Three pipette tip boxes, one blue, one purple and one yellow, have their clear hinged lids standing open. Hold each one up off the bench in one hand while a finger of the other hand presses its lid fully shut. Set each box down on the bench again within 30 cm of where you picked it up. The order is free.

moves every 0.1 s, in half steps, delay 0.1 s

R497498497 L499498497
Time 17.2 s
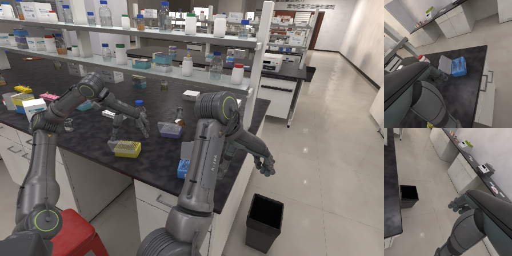C528 R539600372500600500594500533114t518487647i525624648m505625649r485625645l467623622e491606307 L438614439500600500406500467114t518513647i525376648m505375649r485375645l467377622e346609448

R497496497 L499494497e503500503
R497490497 L499488497e503494503
R497480497e497480501 L499478497e504484502
R500468496e497468501 L499466497e503472503
R500456496e497456501 L499456497e503460503
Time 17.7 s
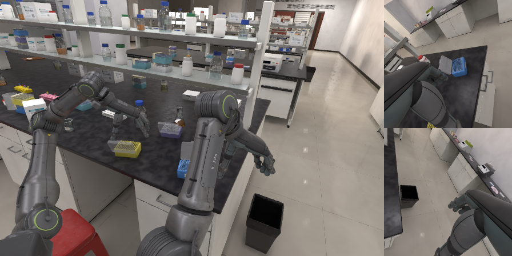C528 R539599372500600500594500533114t518487647i525624648m505625649r485625645l467623622e491605307 L438613439500600500406500467114t518513647i525376648m505375649r485375645l467377622e346608448

R500444496e496444500 L499444497e489436489
R497434497e491430501 L500434496e475410470
R497430497e489426500 L500428496e474404468
R497430497e491428501 L500430496e485416479
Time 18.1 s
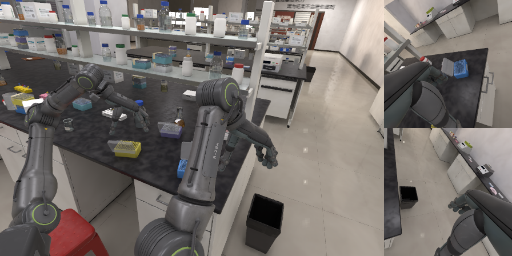C528 R539591372500600500594500533114t518487647i525624648m505625649r485625645l467623622e491597307 L438605439500600500406499467114t518513647i525376648m505375649r485375645l467377622e344599446

R497434497e493432501 L499432497e494428489
R499442497e497440503 L501438498e503444503
R499440497e495438502 L501436498e501440498
R497438497e496438500 L499436497e502440501
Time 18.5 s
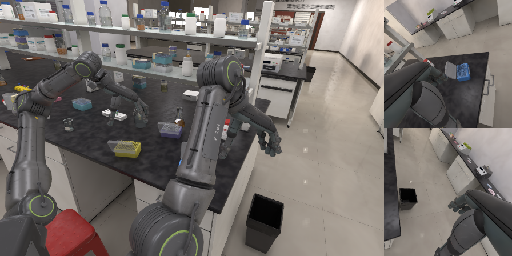C528 R539581372500600500594500533114t518487647i525624648m505625649r485625645l467623622e490586307 L438595439500600500406499467114t518513647i525376648m505375649r485375645l467377622e341585442

R497440497e497440501 L499438497e503444503
R498438495e497438501 L497438497e503444503
R500442496e499442502 L499442497e507452509
R499440497e497440501 L499440497e503444503
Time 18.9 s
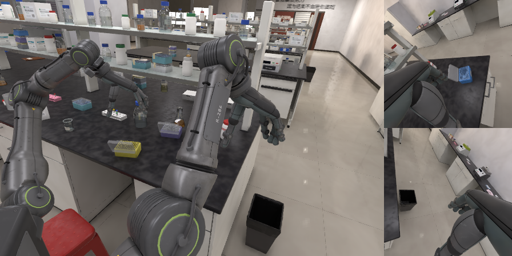C528 R539571372500600500594500533114t518487647i525624648m505625649r485625645l467623622e490576307 L438585439500600500406500467114t518513647i525376648m505375649r485375645l467377622e341576442

R497438497e495438502 L500438496e502442501
R497440497e497440503 L499440497e504446506
R498440495e497440503 L497438497e503446503
R498444495e499444502 L497442497e507452509
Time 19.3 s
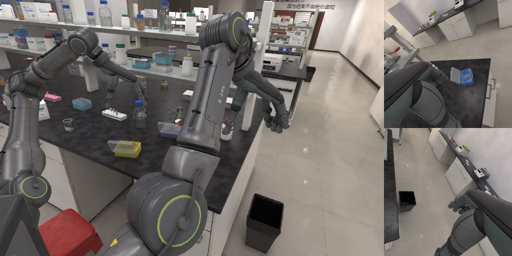C528 R539562372500600500594500533114t518487647i525624648m505625649r485625645l467623622e490567307 L438576439500600500406500467114t518513647i525376648m505375649r485375645l467377622e341566442

R499444497e497442501 L499442497e505448504
R497442497e497442501 L499442497e505448504
R497442497e497442503 L499442497e505446504
R498440495e495440502 L499440497e502442501
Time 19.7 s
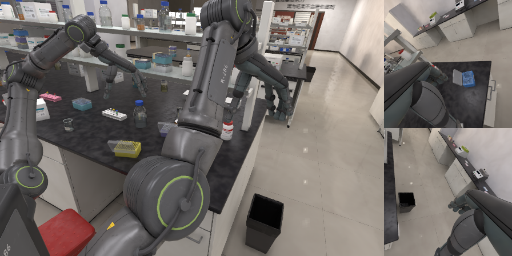C528 R539553372500600500594500533114t518487647i525624648m505625649r485625645l467623622e490558307 L438567439500600500406500467114t518513647i525376648m505375649r485375645l467377622e342558442

R498440495e495438502 L499440497e502442501
R498442495e497440501 L500440496e503446503
R498440495e497440503 L498438495e503444503
R497440497e497440503 L498438495e505446504
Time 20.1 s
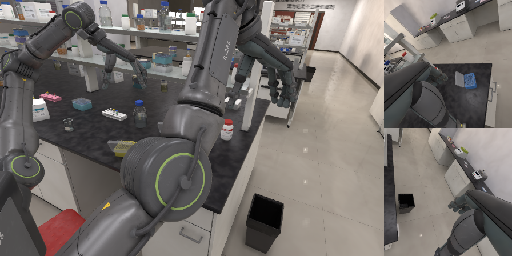C528 R539544372500600500594500533114t518487647i525624648m505625649r485625645l467623622e490549307 L438558439500600500406500467114t518513647i525376648m505375649r485375645l467377622e341548442

R497442497e498444504 L497442497e510454513
R497450497e503454503 L497450497e528480533
R497460497e505466504 L499460497e538500544
R499474497e503476503 L501472498e531504534
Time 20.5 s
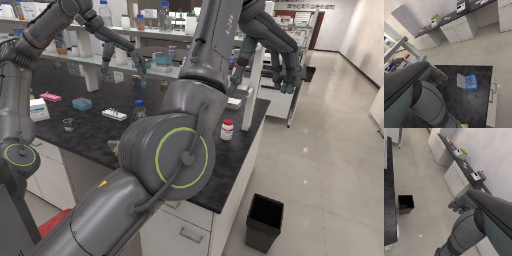C528 R539535372500600500594500533114t518487647i525624648m505625649r485625645l467623622e490541307 L437549439500600500406500467114t518513647i525376648m505375649r485375645l467377622e342541444

Le518502518
L497492497
hold
hold
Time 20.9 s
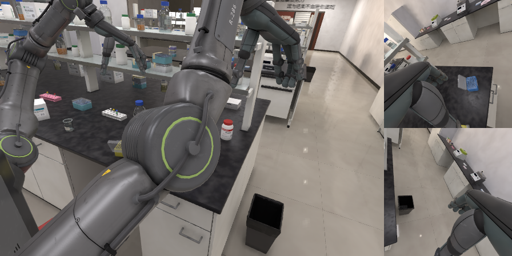C528 R539532373500600500594500533114t518487647i525624648m505625649r485625645l467623622e492538307 L438546439500600500406500467114t518513647i525376648m505375649r485375645l467377622e346541448

hold
hold
Li500499500
Lt500505498i500493497m500497498r500499500
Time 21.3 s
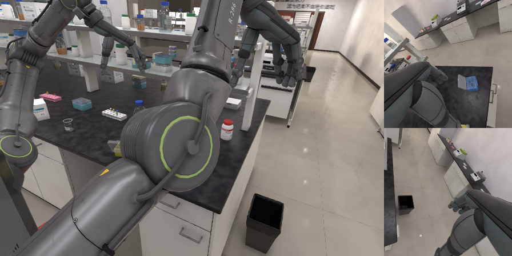C528 R539532373500600500594500533114t518487647i525624648m505625649r485625645l467623622e491538307 L438546439500600500406500467114t518513647i525376648m505375649r485375645l467377622e346541448

Lt497515493i500483491m500489494r500493496l500497498
Lt501524485i500476484m500482488r500483489l500492495
Lt502525483i500474479m500476482r500475482l498482486
Lt500516485m500484486r500481485l497479482
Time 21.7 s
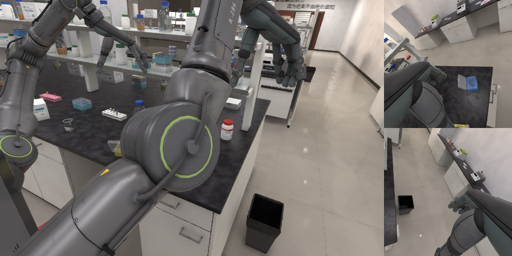C528 R539532373500600500594500533114t518487647i525624648m505625649r485625645l467623622e491538307 L438546439500600500406500467114t517527641i525362642m505365643r485367640l467375621e346541448

Lt499507492r500491491l497481481
Lt499502496m500494495r500494493l498490488
hold
Lt500501499i500500499
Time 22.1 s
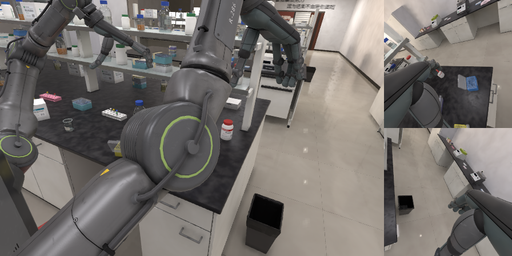C528 R539532373500600500594500533114t518487647i525624648m505625649r485625645l467623622e491538307 L438546439500600500406500467114t518543626i525346626m505348629r485348625l464352600e346541448

L499496497
L502494505501502498500
L505490513502504496500
L512486524502508494500
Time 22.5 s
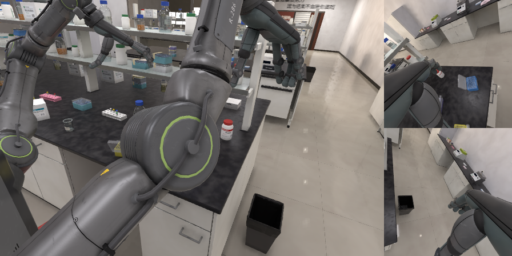C528 R539532373500600500594500533114t518487647i525624648m505625649r485625645l467623622e491538307 L438546439500600500406500467114t518544625i525346625m505345626r485345621l464353601e345540447

L517484537503510493500
L521482548504512491500e526526521
L526480558505512489500e534536527
L528480570505514487500e539540531
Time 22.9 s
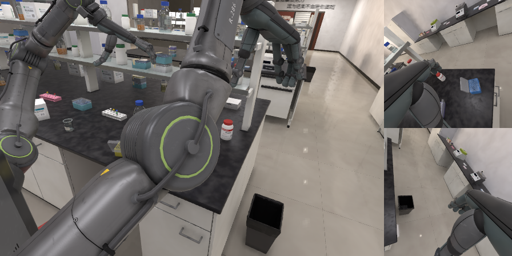C528 R539532373500600500594500533114t518487647i525624648m505625649r485625645l467623622e491538307 L440544445503600501404503472114t518544625i525346625m505345626r485345621l464353601e348543449

L532484585508516486500e540540529
L533488594509516484500e544542529
L535492605511516485500e548546531
L536500612511516485500e552550530
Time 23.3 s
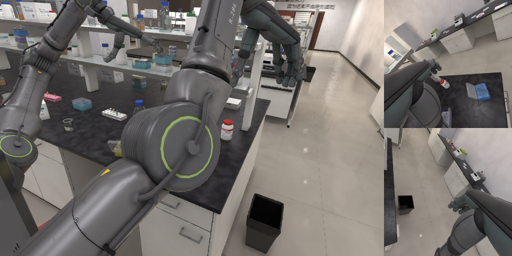C528 R539532373500600500594500533114t518487647i525624648m505625649r485625645l467623622e491538307 L446541457511599503403511480114t518544625i525346625m505345626r485345621l464353601e354548454

L537510621512516486500e557552530
L536522627514514486500
L537536632515514489500
L536548634515512491500
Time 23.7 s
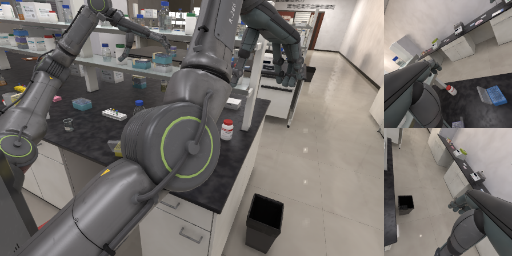C528 R539532373500600500594500533114t518487647i525624648m505625649r485625645l467623622e491538307 L452542477519598507402520490114t518544625i525346625m505345626r485345621l464353601e361556458

L536562634516512493500
L535576631515510495500
L534590627516510498500
L531600619515510500500
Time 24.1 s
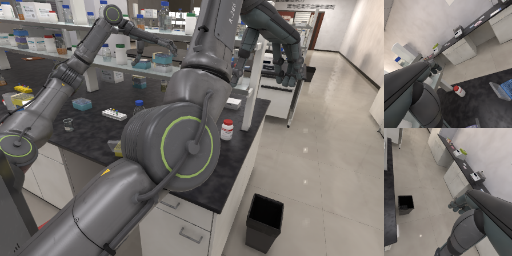C528 R539532373500600500594500533114t518487647i525624648m505625649r485625645l467623622e491538307 L458551499524596512403525499114t518544625i525346625m505345626r485345621l464353601e372564462

L529610609516510502500
L527616598516510504500
L525620586515510506500
L523620575512510507500
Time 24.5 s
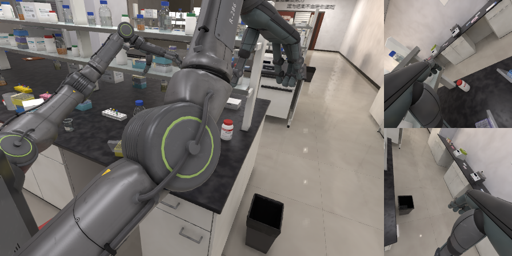C528 R539532373500600500594500533114t518487647i525624648m505625649r485625645l467623622e492538307 L463568518525595517403524506114t518544625i525346625m505345626r485345621l464353601e381573464

L522618563511510509500
L518612551511508509500
L516604539510508508500
L511594531508508508500
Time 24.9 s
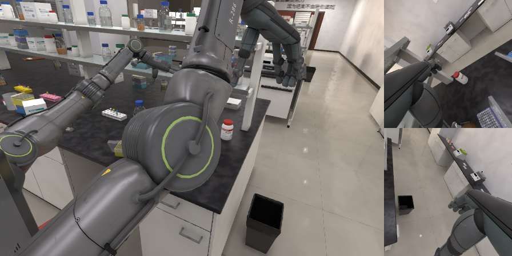C528 R539532373500600500594500533114t518487647i525624648m505625649r485625645l467623622e492538307 L467587529522595521403520513114t518544625i525346625m505345626r485345621l464353601e389579464

L508582523508508508500
L507568516506506507500
L505550509504506506500
L503534503
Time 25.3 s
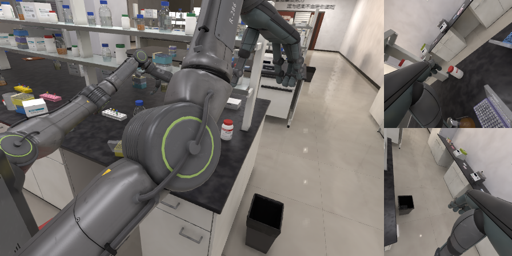C528 R539532373500600500594500533114t518487647i525624648m505625649r485625645l467623622e492538307 L469601535520595524403515518114t518544625i525346625m505345626r485345621l464353601e394584464

L500518500
L499506497502500501500
hold
hold
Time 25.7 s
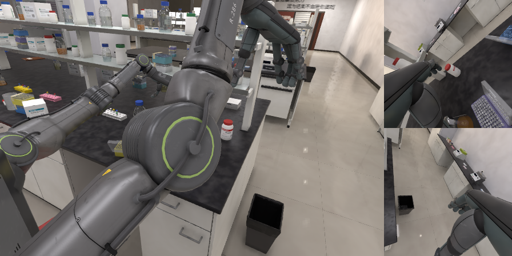C528 R539532373500600500594500533114t518487647i525624648m505625649r485625645l467623622e492538307 L469606536518595524403514520114t518544625i525346625m505345626r485345621l464353601e396586464

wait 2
L496496494
L495494491
hold
L495494491
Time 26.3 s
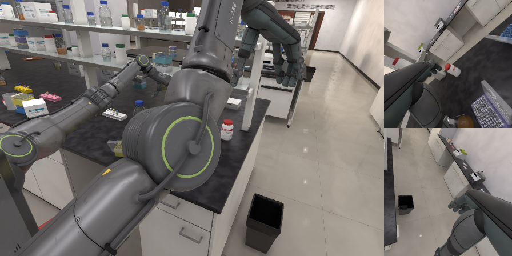C528 R539532373500600500594500533114t518487647i525624648m505625649r485625645l467623622e491538307 L469606536518595525403513520114t518544625i525346625m505345626r485345621l464353601e396586464

hold
hold
hold
R506516496502494505500t500502501i500498501m500498500r500498500l500499501 L495508491t500497501i500502502m500503502r500502502l501503504
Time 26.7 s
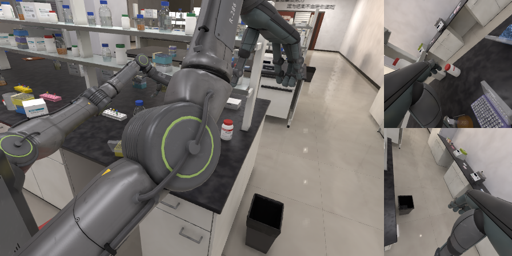C528 R539532373500600500594500533114t518487647i525624648m505625649r485625645l467623622e491538307 L469606535518595525403513520114t518544625i525346625m505345626r485345621l464353601e395586464

R513536499504486510500t500505501i500495501m500495500r500495500l500497502 L491522485t500494505i500505506m500506506r500505506l502506507
R523558501507478516500t500504501m500495500 L486538481502502501500t500492509i500509509m500510509r500508509
R526570504511472522500t500505501i500499500m500499500r500497500l500497501 L486552477t501490510i500511510m500511510r500510510l501505505
R528578505513468527500t500512502i500496501m500498500 L486564477t500490507i500506505m500506504r500506505l501505504
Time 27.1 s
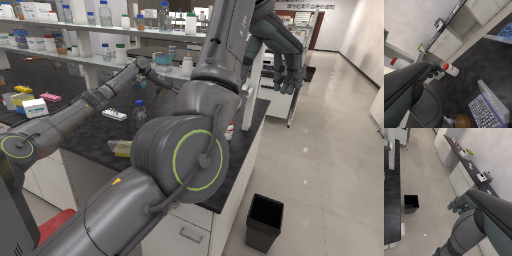C528 R541538373494600501592505540110t518492648i525619649m505620649r485620645l467619624e495541306 L468610534518595525403513520114t518537632i525353632m505353634r485351629l466359608e391589464

R527584507518464531500t500502501i500499500m500499500r500499500 L485576479t500497502i500506504m500505504r500506504
R528588505521464533500t500506501i500496501m500497500 L487584484i500504503m500503503r500504503
R529592503524466531500t500494498i500502499m500499500 L491590490t500501500
R528592501528468533500 L499594497498500499500t500499500
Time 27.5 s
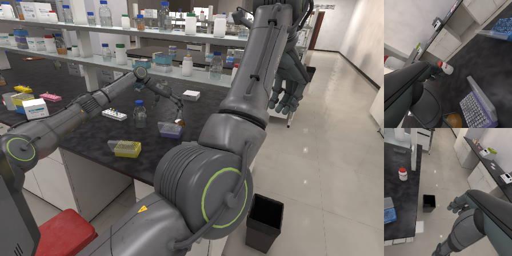C528 R545551375477597507581515557102t518497650i525616650m505618649r485620645l468615626e503550302 L466622531518595525403513521114t518531636i525360638m505359639r485359635l467363611e382595464

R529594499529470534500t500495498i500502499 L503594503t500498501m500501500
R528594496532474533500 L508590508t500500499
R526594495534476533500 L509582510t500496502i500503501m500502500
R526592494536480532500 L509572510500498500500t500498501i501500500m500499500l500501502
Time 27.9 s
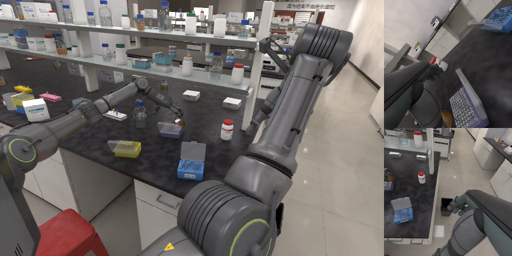C528 R549566376459590516567518572107t518493648i525618649m505618649r485619645l468615626e511563296 L467637532518595524403513521114t518530637i525361639m505361640r485359635l467363611e382603463

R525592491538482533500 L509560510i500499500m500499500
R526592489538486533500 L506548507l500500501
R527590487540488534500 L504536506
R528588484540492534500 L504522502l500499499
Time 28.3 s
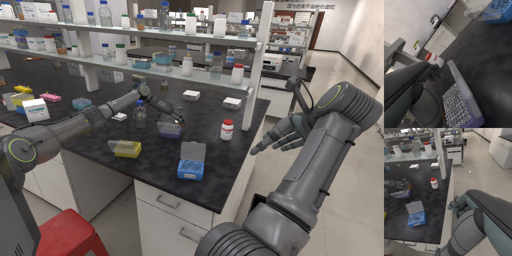C528 R552580376442577527556514582108t518493648i525618649m505618649r485619645l468615626e518579290 L468647534518595524403513520114t518527638i525360639m505360640r485359635l467364613e386608462

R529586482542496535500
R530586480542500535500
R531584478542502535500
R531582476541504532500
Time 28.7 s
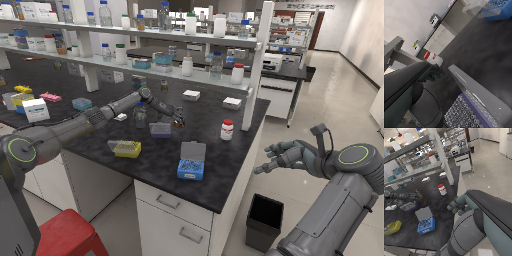C528 R557593375428557540552505585108t518493648i525618649m505618649r485619645l468615626e521594283 L469649535518595524403513520114t518527638i525360639m505360640r485359635l467364613e388609462

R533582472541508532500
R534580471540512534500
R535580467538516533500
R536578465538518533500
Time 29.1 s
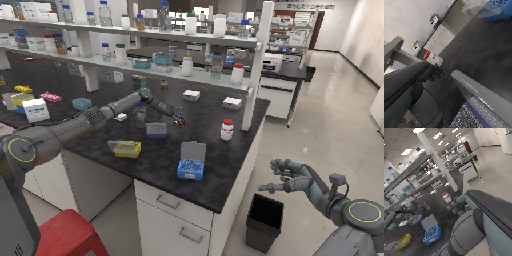C528 R562605372422533553555496583108t518493648i525618649m505618649r485619645l468615626e521608277 L469649535518595524403513520114t518527638i525360639m505360640r485359635l467364613e388609462

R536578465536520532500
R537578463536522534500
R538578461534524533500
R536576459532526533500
